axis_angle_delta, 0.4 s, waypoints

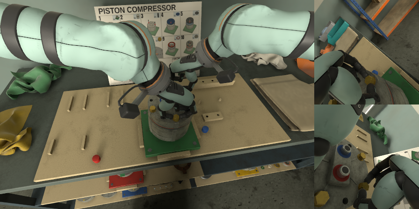R 503 -68 163, -1 -1 -100, 41 91 -1, 6, tips 14 24 90, 15 50 92, 5 36 55. L 404 -53 162, 0 1 -100, -8 100 1, 6, tips 15 -25 90, 16 -50 90, 5 -37 59. Base. Head -1 37. Camera 207 -1 460, 63 -1 -78, -2 -100 0

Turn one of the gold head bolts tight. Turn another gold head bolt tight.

right position: -0.1 0.3 0.0; rotation: 0.01 0.00 1.00 46.1; gripper: 0.4; thumb: 0.0 0.2 0.0; index: 0.0 -0.1 -0.1; middle: 0.0 0.0 0.7
left position: -0.1 0.2 0.1; rotation: 0.00 0.00 1.00 45.9; gripper: 0.4; thumb: 0.0 -0.2 0.0; index: -0.1 -0.1 0.1; middle: 0.0 0.0 0.4
base: 0.0 0.0 0.0
